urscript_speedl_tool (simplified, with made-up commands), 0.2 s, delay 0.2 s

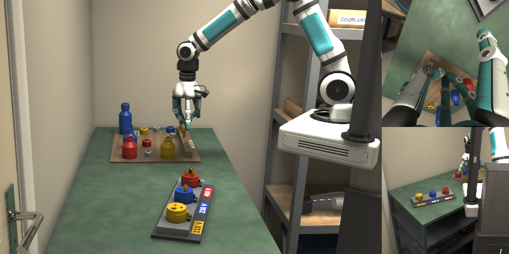R -3 396 1487, 0 100 1, -98 0 21, 4, tips 0 -10 146, 93 -31 143, 6 8 146, -6 9 147, -88 -29 145. Base. Camera 581, 1 27 96, 100 -4 0

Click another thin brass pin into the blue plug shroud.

speedl(in_tool([0.258, -0.069, -0.003, 0.00, 0.00, 0.00]), a=5)
rq_move(201)
set_thumb([0.000, 0.000, 0.000])
set_index([-0.006, 0.004, -0.002])
set_middle([0.000, 0.000, 0.000])
set_ring([0.000, 0.000, 0.000])
set_little([0.000, 0.000, 0.000])
set_base([0.000, 0.000, 0.00])
